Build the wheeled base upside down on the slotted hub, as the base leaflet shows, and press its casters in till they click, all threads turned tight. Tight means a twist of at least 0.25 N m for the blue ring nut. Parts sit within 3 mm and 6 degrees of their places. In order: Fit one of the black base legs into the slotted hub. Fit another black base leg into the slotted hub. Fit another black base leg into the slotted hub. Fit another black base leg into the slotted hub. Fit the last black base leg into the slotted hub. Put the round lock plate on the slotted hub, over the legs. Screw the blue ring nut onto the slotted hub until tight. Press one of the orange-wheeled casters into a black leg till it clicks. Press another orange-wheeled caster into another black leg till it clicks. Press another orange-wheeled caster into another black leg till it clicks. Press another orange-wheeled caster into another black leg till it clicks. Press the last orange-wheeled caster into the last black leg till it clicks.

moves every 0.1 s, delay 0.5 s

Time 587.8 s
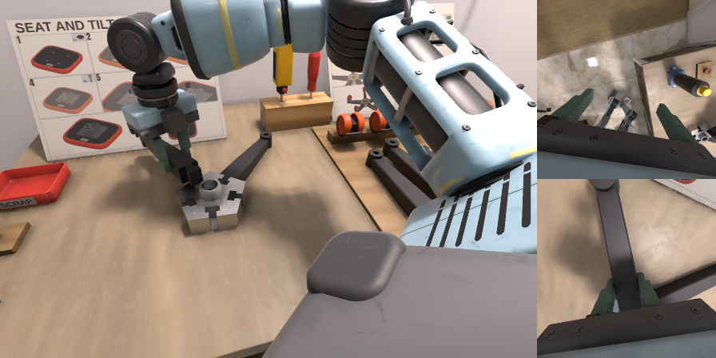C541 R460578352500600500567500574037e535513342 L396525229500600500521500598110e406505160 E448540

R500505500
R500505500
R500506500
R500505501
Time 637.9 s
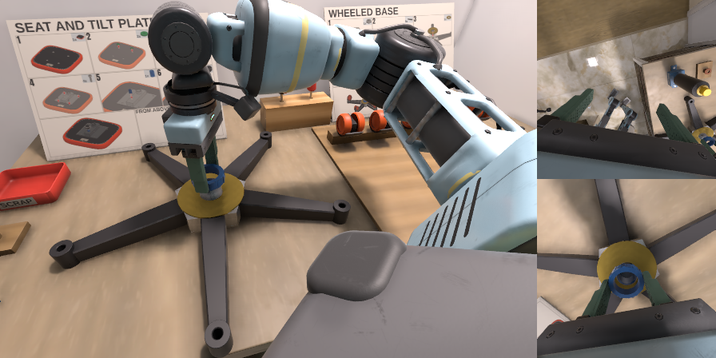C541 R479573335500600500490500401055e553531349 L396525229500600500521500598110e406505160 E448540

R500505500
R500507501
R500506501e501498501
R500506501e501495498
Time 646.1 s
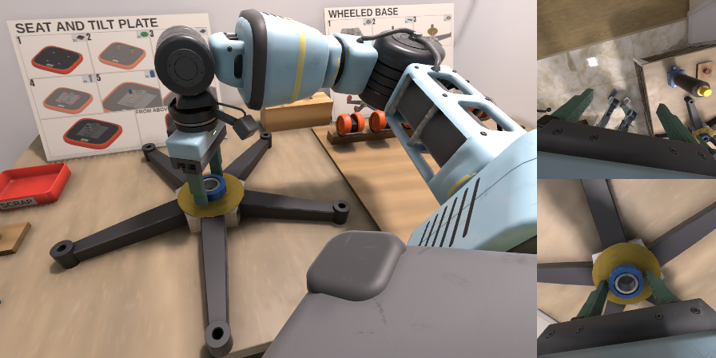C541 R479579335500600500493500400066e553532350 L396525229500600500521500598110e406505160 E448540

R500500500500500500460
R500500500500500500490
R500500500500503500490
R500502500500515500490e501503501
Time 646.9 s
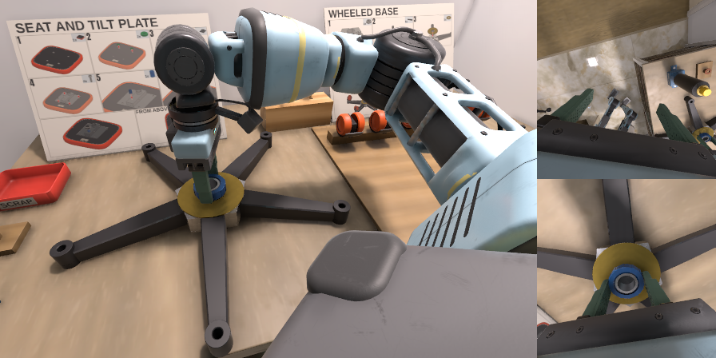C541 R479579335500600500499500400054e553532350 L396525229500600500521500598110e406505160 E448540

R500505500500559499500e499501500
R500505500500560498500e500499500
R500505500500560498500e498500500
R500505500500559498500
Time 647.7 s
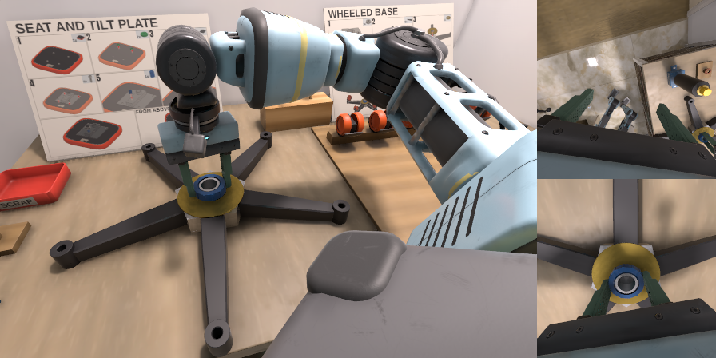C541 R479579335499600500402499479054e554531350 L396525229500600500521500598110e406505161 E448540

R500505500498560498500e498496499
R499505500498560498500e498499500
R499505500498560499500
R499505500498560499500
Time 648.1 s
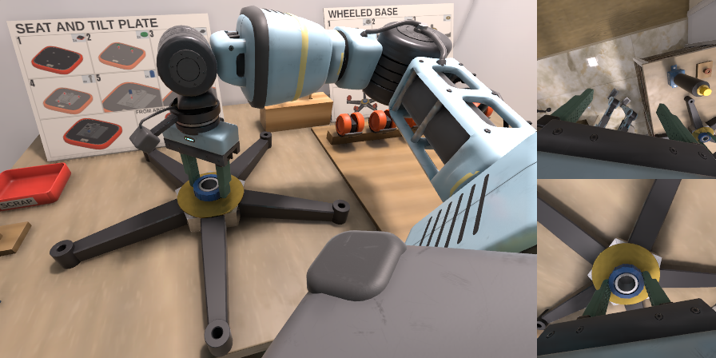C541 R479579335498600501420498561054e554530350 L396525229500600500521500598110e406505161 E448540

R500505500498560499500e500500500
R500505500498559500500e500501500
R500505500498559500500e501500500
R499505500498559500500e502499500
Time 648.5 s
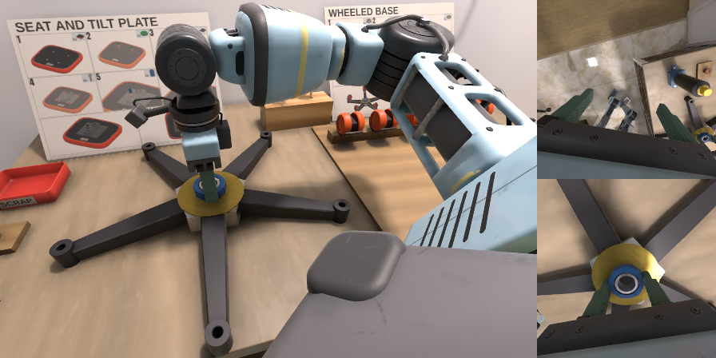C541 R479580335499600502495498600054e554528349 L396525229500600500521500598110e406505160 E448540

R499505500499559500500e502499500
R500505501499559500500e502499500
R500505501499560500500e502499500
R500505501499560500500e501496499
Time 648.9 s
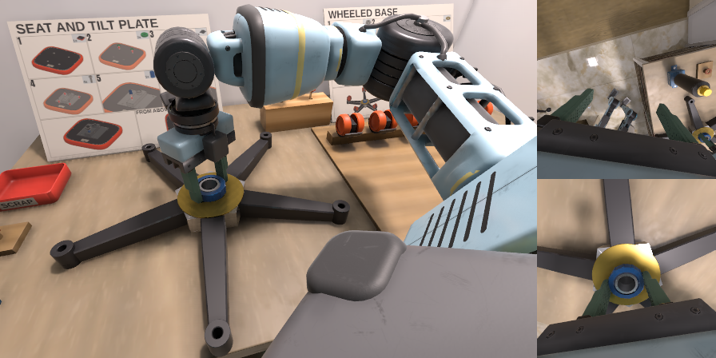C541 R479580335500600502574499568054e554527349 L396525229500600500521500598110e406506161 E448540

R500504501500558500500e501496499
R500502501500550500500e502499500
R500500500500539500500
R500500500500522500500
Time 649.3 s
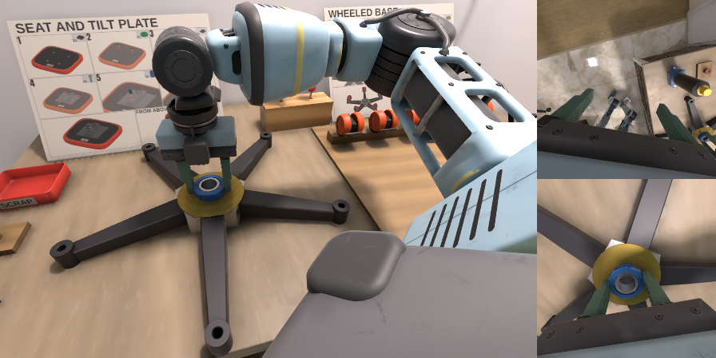C541 R479580335501600501599500488054e554526349 L396525229500600500521500598110e406505161 E448540

R500500500500508500500
R500500501500502500500
hold
R500500501500500500512
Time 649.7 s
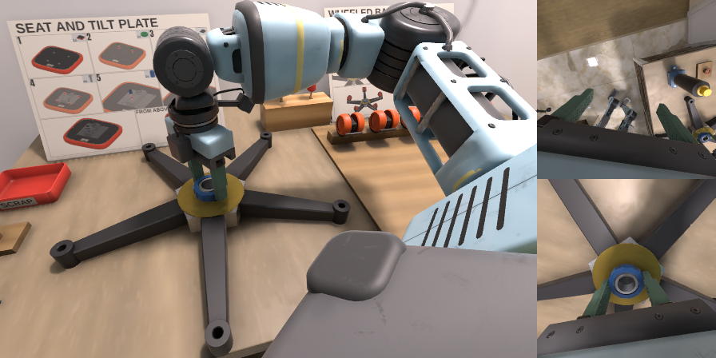C541 R479580335500600500563500422054e554524348 L396525229500600500521500598110e406505160 E448540

hold
R500500500
hold
R500500499500498500500
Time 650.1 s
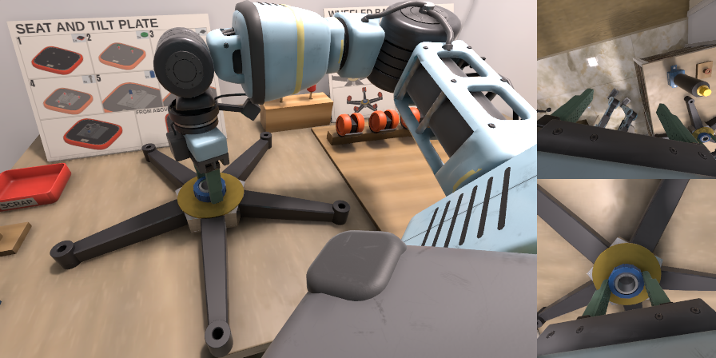C541 R479580335500600500552500415054e554524348 L396525229500600500521500598110e406505160 E448540

R500500500500486500500
R500500500500471500500
R500500500500456501500e500505501
R500500500500447501500
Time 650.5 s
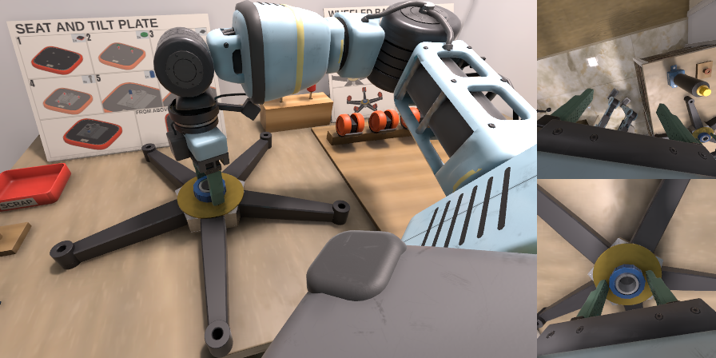C541 R479580335500600500552500415066e554524348 L396525229500600500521500598110e406505160 E448540

R500500500500442500500
R500499500500441500500e499505501
R500500500499441500500
R500501501499441500500
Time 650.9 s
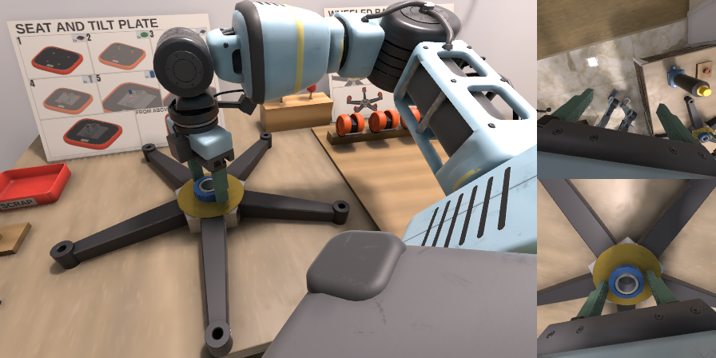C541 R479580335500600500581500441066e554524348 L396525229500600500521500598110e406506160 E448540

R500500500500442501500e501504501
R500500500500442501500
R500500500500441500500
R500500500500441500500e499505501
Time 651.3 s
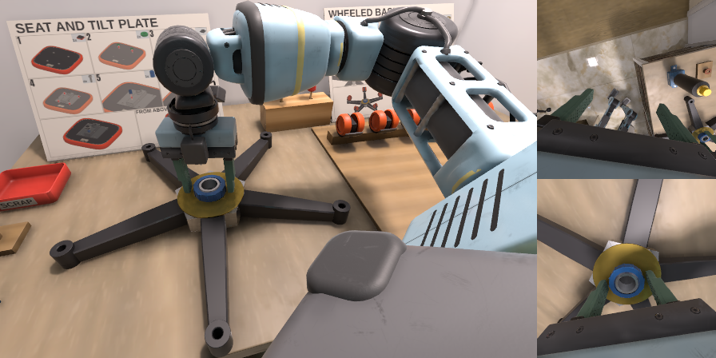C541 R479579335500600500597500523066e554526349 L396525229500600500521500598110e406505160 E448540

R500500500499442501500
R500501500499441501500
R500500500500441501500e501505501
R500500500500441501500
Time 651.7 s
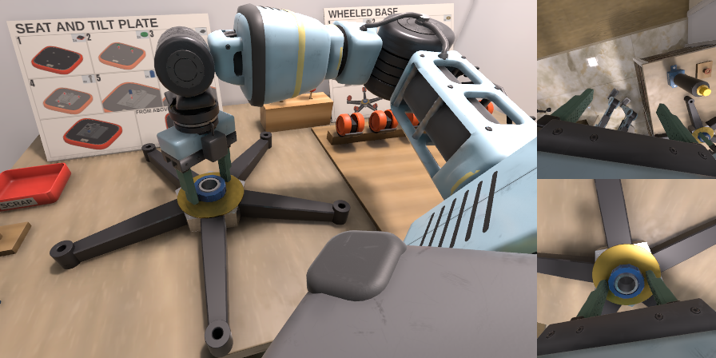C541 R479580335500600500545500589066e554527349 L396525229500600500521500598110e406505160 E448540

R500500500500442500500
R500500500500442500500e499504501
R500500500500442501500
R500501500500441501500
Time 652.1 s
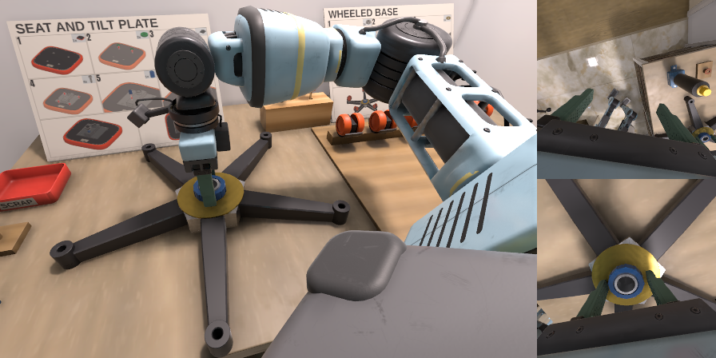C541 R479580335500600500460500592066e554529349 L396525229500600500521500598110e406505160 E448540

R500501500500441501500e499502500
R500500500500441501500
R500499500500441501500e500505501
R500499500500441501500
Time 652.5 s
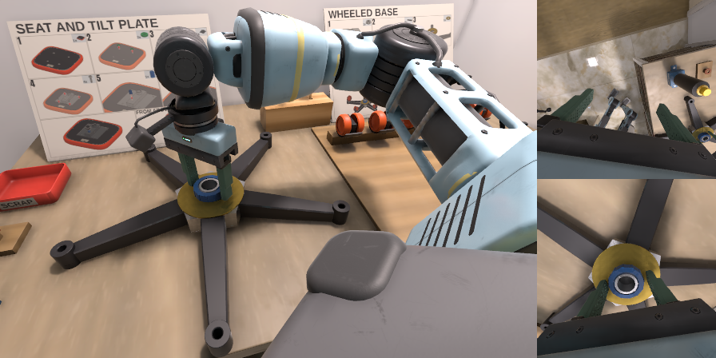C541 R479580335500600500404500529066e553531350 L396526229500600500521500598110e406506160 E448540

R501501500500441500500
R500501500500443500500e498504501
R500500500500452500500
R500500500500462501500
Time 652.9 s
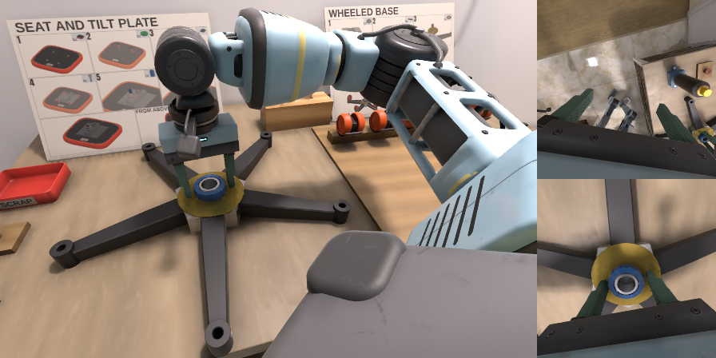C541 R479579335500600500416500446066e554531350 L396525229500600500521500598110e406505160 E448540

R500499500500479501500
R500500500500492500500
hold
hold
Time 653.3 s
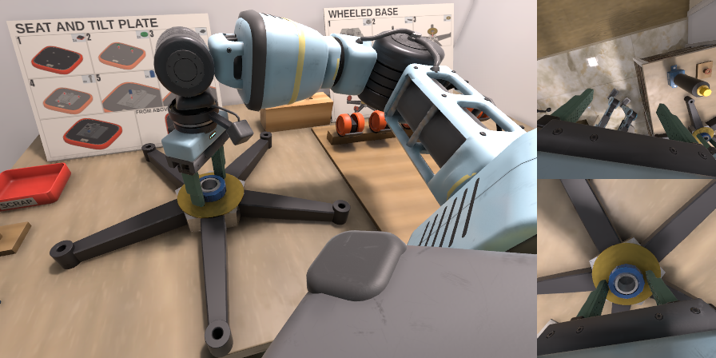C541 R479580335500600500482500402066e553533350 L396525229500600500521500598110e406505160 E448540

R500500500500501500460
R500500500500501500460
R500500500500500500460
R500500500500500500490
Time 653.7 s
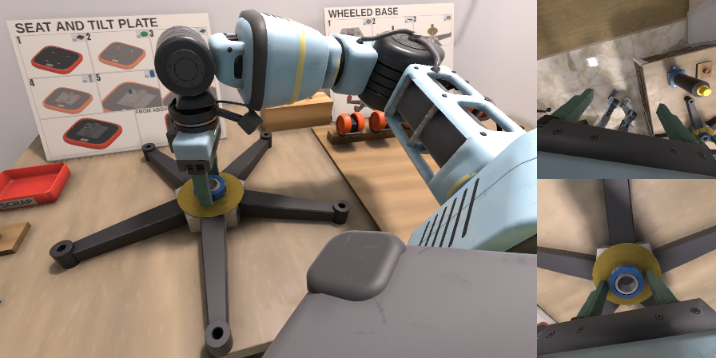C541 R479579335500600500501500400066e553532350 L396525229500600500521500598110e406505160 E448540

R500500500500502500490
R500502500500515500490
R500505500500529500500e500503501
R500505500500543499500e500503501
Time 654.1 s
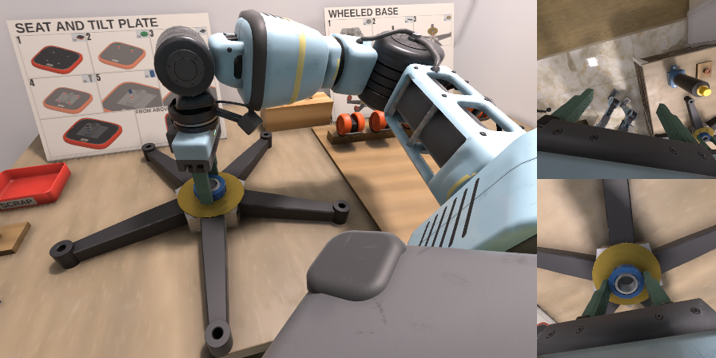C541 R479579335500600500501500400055e553532350 L396525229500600500521500598110e406505160 E448540

R500505500500554499500e500501500
R500505500500559499500e501500500
R500505500500560499500e500500500
R500505500500559499500e501500500
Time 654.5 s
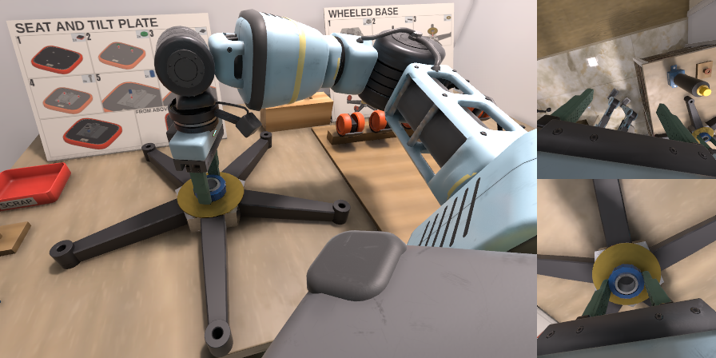C541 R479579335500600500480500402055e553532350 L396525229500600500521500598110e406505160 E448540

R500505500500560499500e501499500
R500505500500559498500e500499500
R500505500499560498500e500499500
R500505500499559498500e500499500
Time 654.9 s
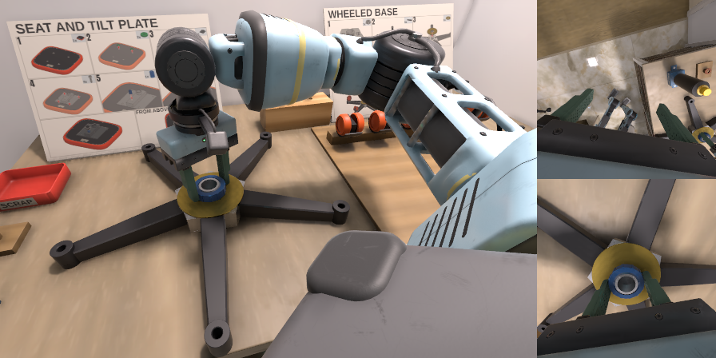C541 R479580335499600500415499448055e553532350 L396525229500600500521500598110e406505160 E448540

R500505500499560498500e500498500
R500505500499560498500e498496499
R500505500499560498500e497496499
R500505500499560498500e498500500
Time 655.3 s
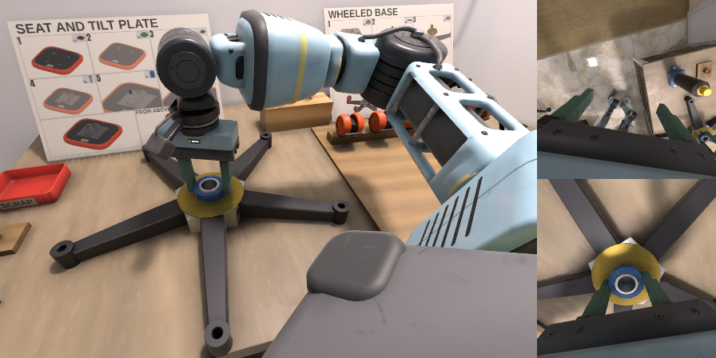C541 R479580335499600500405499532055e554531350 L396525229500600500521500598110e406506161 E448540

R500505500498559499500e500500500
R500505500498559499500e500499500
R500505500498560499500e501499500
R500505500498560499500e501499500
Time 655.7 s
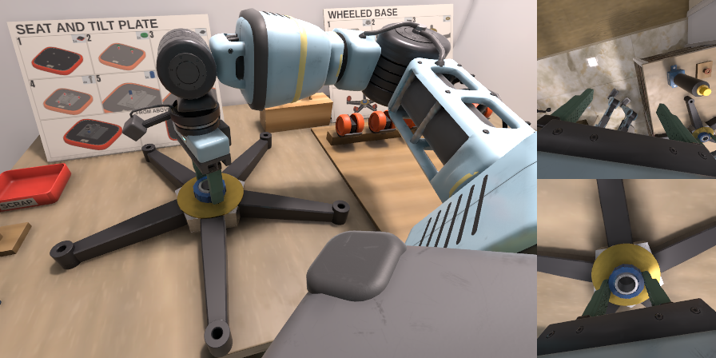C541 R479579335499600501464498593055e554529349 L396525229500600500521500598110e406505161 E448540

R500505500498560499500e501499500
R500505500499559500500e502499500
R500505500499560500500e502499500
R500505500499560500500e500497499
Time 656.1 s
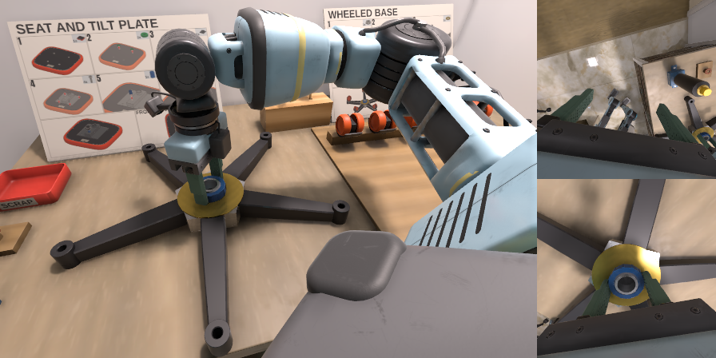C541 R479580335500600501547499588055e554529349 L396525229500600500521500598110e406506160 E448540

R500505500500559500500e501496499
R500505500500559500500e501500500
R500504500500557499500e500499500
R500502500500550499500e499496499
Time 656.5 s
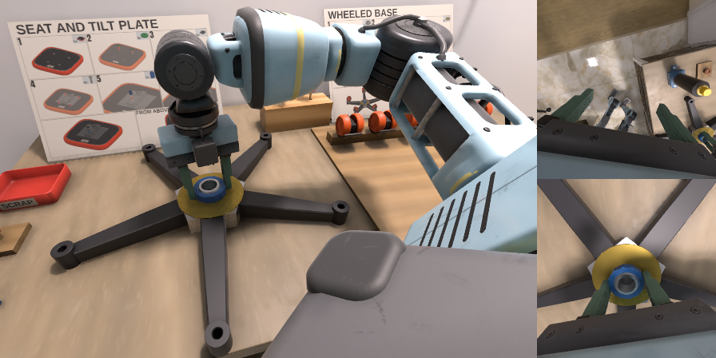C541 R479581335500600500598500520055e554527349 L396526229500600500521500598110e406506160 E448540

R500500500500539499500
R500500500500522499500
hold
hold
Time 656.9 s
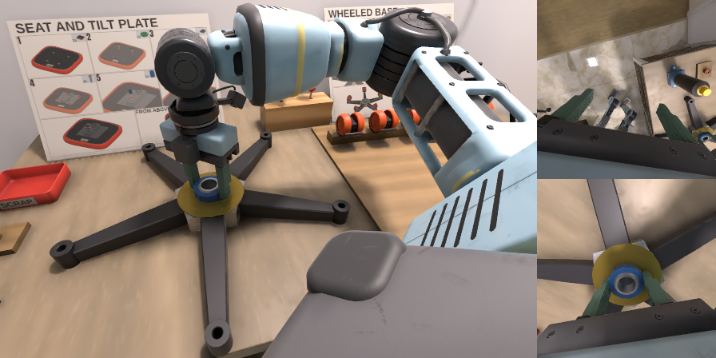C541 R479580335500600500579500439055e554525349 L396525229500600500521500598110e406505160 E448540

hold
R500500500500500499511
hold
hold
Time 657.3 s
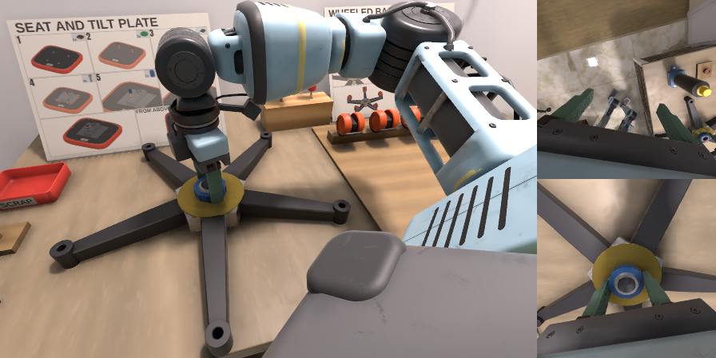C541 R479580335499600500553500415055e554524348 L396525229500600500521500598110e406505160 E448540

hold
R500500500499494500500
R500500500499482500500
R500500500500469501500e499505501
R500500500500458501500
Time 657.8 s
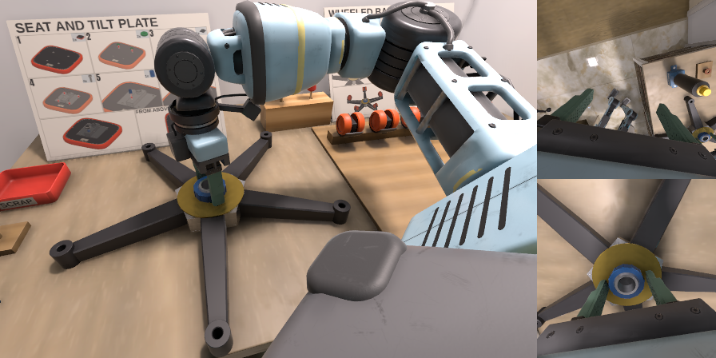C541 R479580335500600500553500415066e554524348 L396525229500600500521500598110e406505160 E448540

R500500500500453500500
R500500500500451500500e499505501
R500500500500451501500
R501501500500451501500
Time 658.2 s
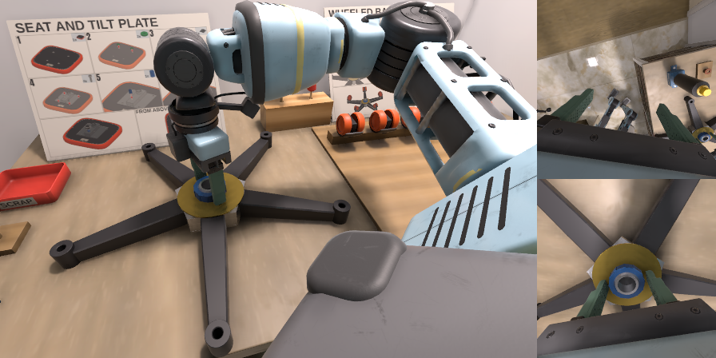C541 R479580335500600500567500426066e554524348 L396525229500600500521500598110e406505160 E448540

R500500500500451500500
R500500500500450500500e500504501
R500500500499450500500
R500500500499451500500
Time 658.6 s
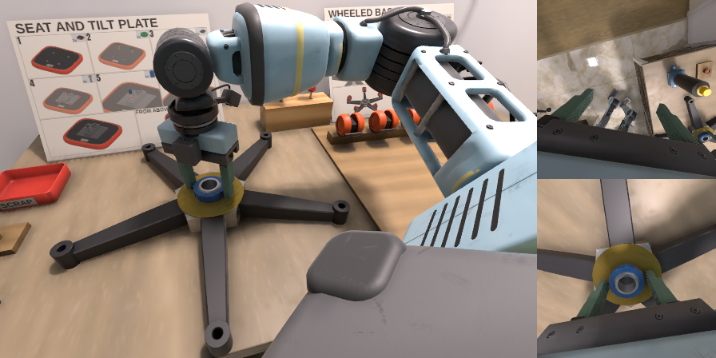C541 R479580335500600500599500486066e554526349 L396525229500600500521500598110e406505160 E448540

R500500500500455501500e500505501
R500500500500463501500
R500501501500474500500
R500500500
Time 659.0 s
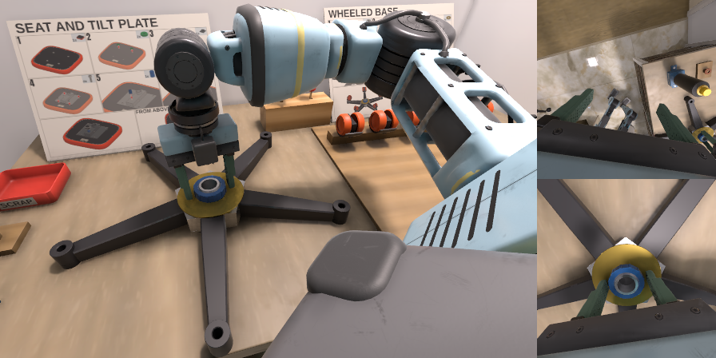C541 R479580335500600500583500556066e554527349 L396525229500600500521500598110e406505160 E448540

R500500500500497500500
R500500500
hold
R500500500500501500460
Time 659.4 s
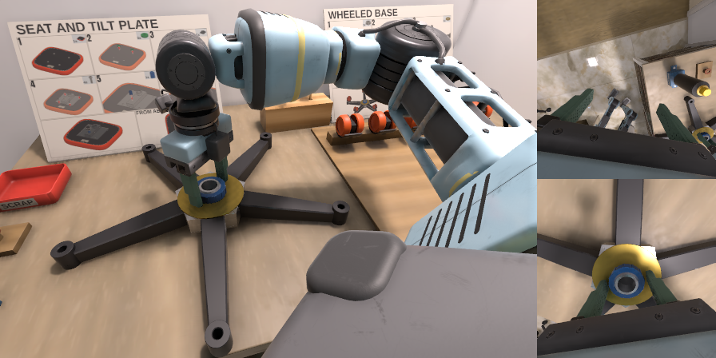C541 R479581335500600500536500593066e554529349 L396526229500600500521500598110e406506160 E448540

R500500500500500500460
R500500500500500500460
R500500500500500500490
R500503500500508500490
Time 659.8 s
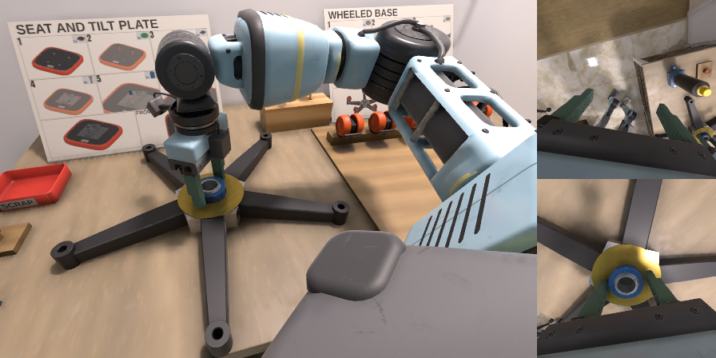C541 R479581335500600500530500595066e554529349 L396526229500600500521500598110e406506160 E448540

R500510500500521500490
R500513500500536499500e501505501
R500514500500549499500e500506501
R500514500500556498500e498501500
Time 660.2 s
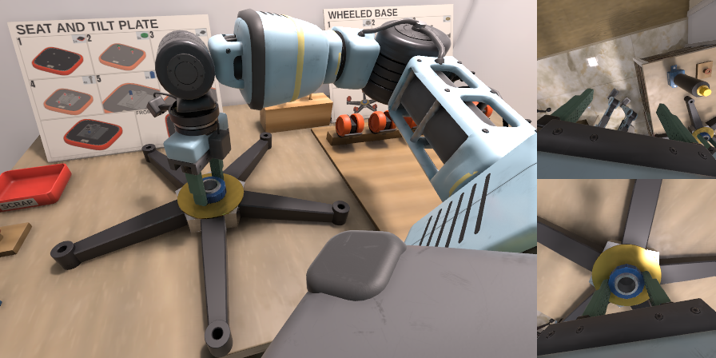C541 R479581335500600500531501595055e554529349 L396526229500600500521500598110e406506160 E448540

R500514500499559499500
R500514500499558499500e500501500
R500514500499558499500e500505501
R500514500499554499500e500505501
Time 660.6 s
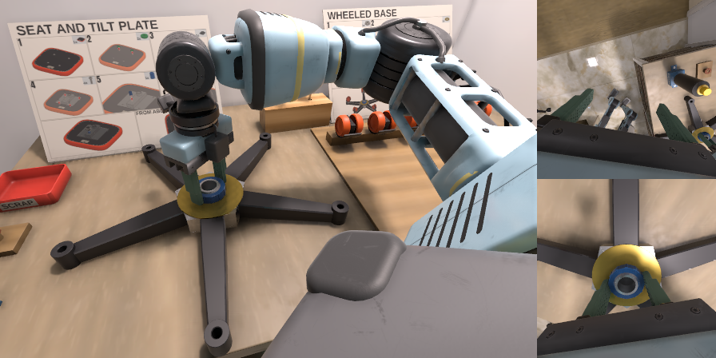C541 R478581335499600500564500577055e554529350 L396525229500600500521500598110e406506161 E448540

R500513500499545499500
R500513500499530499500
R500513500499514499500
hold
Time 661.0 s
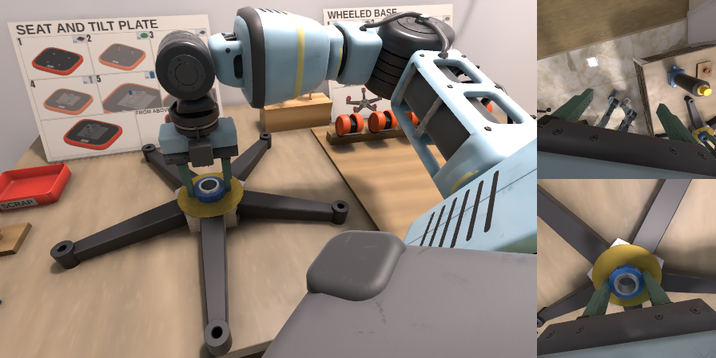C541 R478580335499600501600501503055e554527349 L396525229500600500521500598110e406505161 E448540

hold
R500513500499503499500
R500513500499505499500
R500513500499504499500
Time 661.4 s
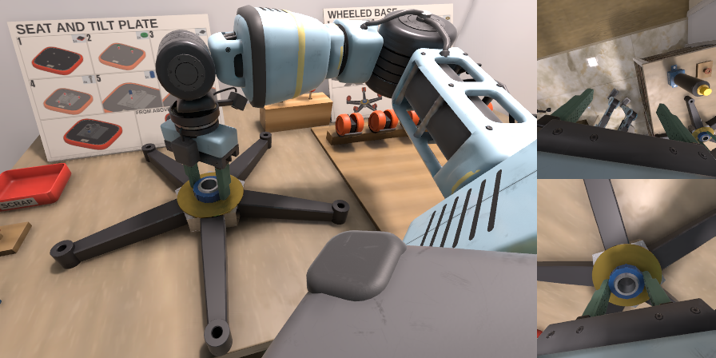C541 R479581335499600501587501450055e554526349 L396525229500600500521500598110e406506161 E448540

hold
hold
hold
hold
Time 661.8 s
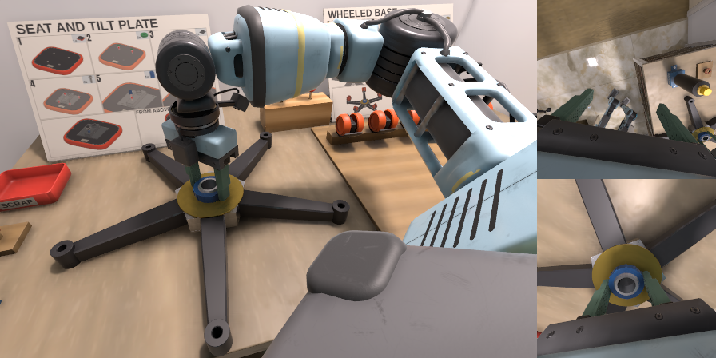C541 R479581335499600501585501447055e554526349 L396525229500600500521500598110e406506161 E448540

R500507500
R500501500
R500500500
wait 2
R500500500499501499521
hold
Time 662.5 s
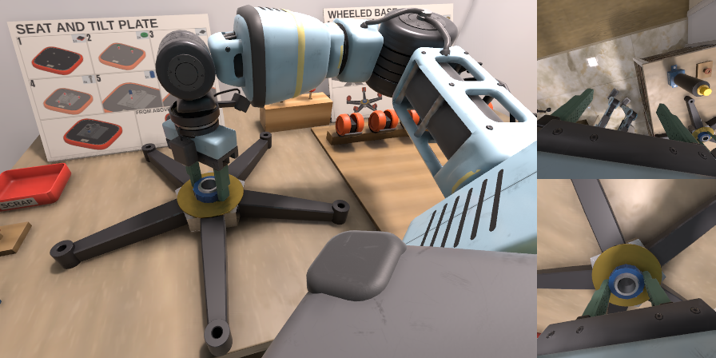C541 R479580335499600500584501446055e554525349 L396525229500600500521500598110e406505160 E448540

hold
hold
R500494500
R501484501
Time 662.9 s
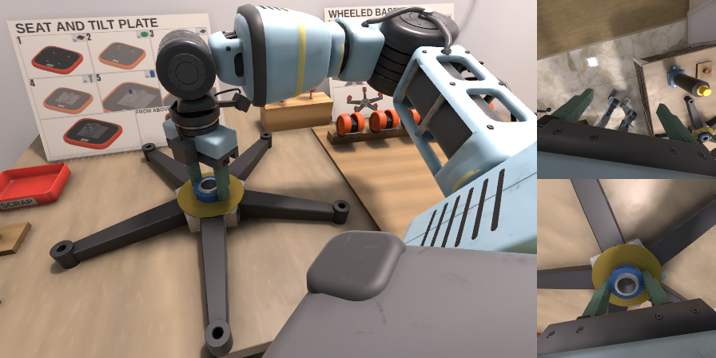C541 R479580335499600500584501445060e554525348 L396525229500600500521500598110e406505160 E448540

R508477510501501500500e509495499
R520477526501504501500e524500500
R531482540500507501500e534505500
R539486547500508501500e539506498
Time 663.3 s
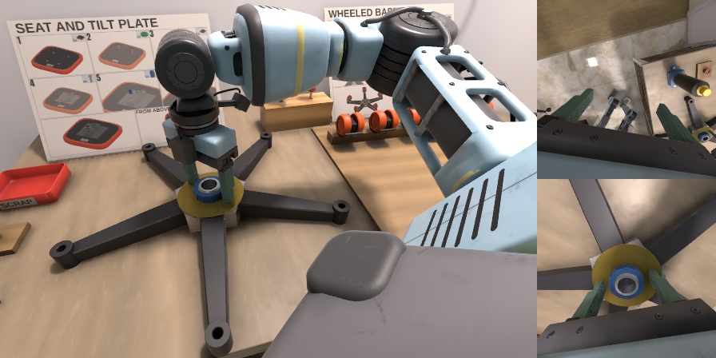C541 R479580335500600499583500445076e554525348 L396525229500600500521500598110e406505160 E448540

R543491548500508500500e538509497
R545492547501509500500e538510495
R547492545501509500500e535511494
R550492543501509500500
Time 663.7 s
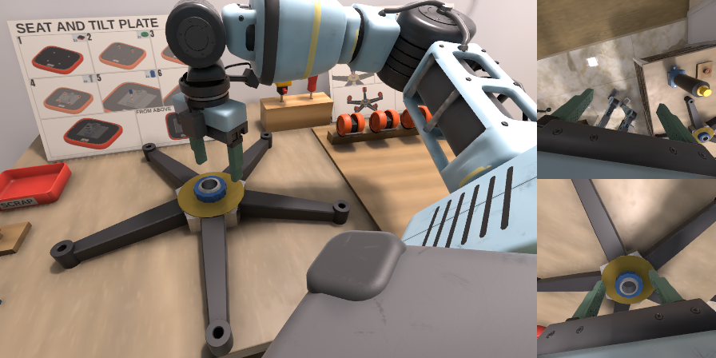C541 R486570345499600500580501440076e563524348 L396525229500600500521500598110e406505160 E448540

R551492540501509500500
R552492538501510501500
R554492535501510501500
R557493532501509500500
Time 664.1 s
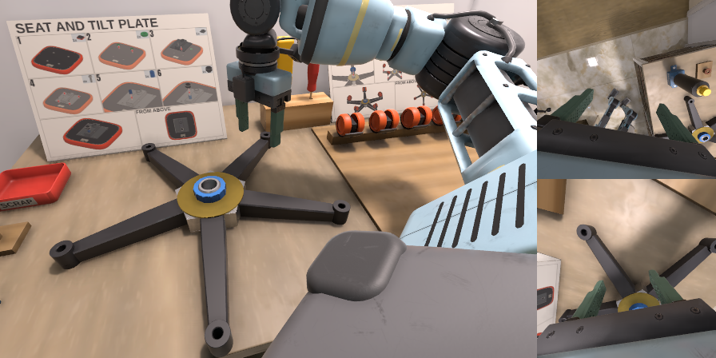C541 R506566365498600501572502430076e579529346 L396525229500600500521500598110e406505160 E448540

R559495529502509500500
R560497526502510500500
R562498523501510500500
R563499520501509500500
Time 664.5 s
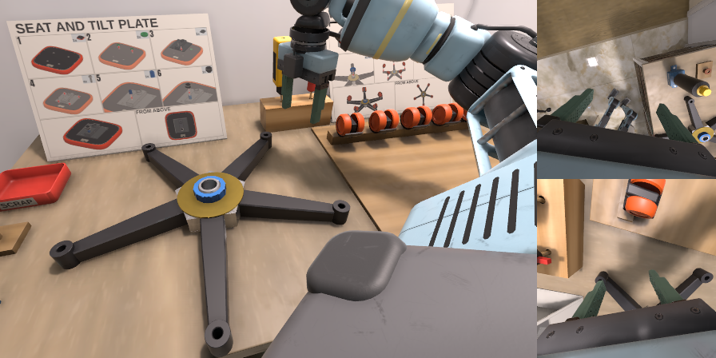C541 R528563381497600502561503421076e591533342 L396525229500600500521500598110e406505160 E448540

R555499515501508500500
R540500509501506500500
R529500506501504499500
R526500505501504499500
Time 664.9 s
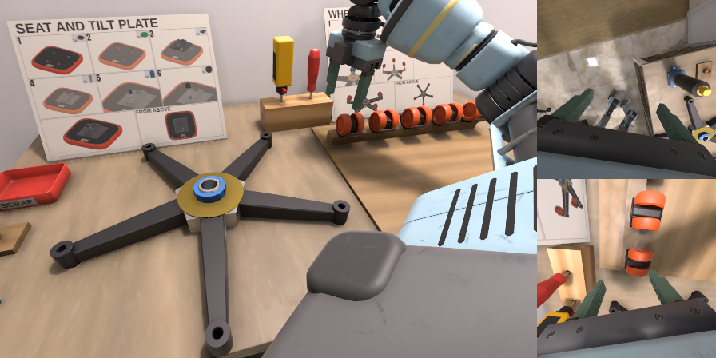C541 R554562393497600504549505413076e601539338 L396525229500600500521500598110e406505160 E448540

R528500504500504500500
R541500504501506500500
R554500505501507500500
R561500503501508500500
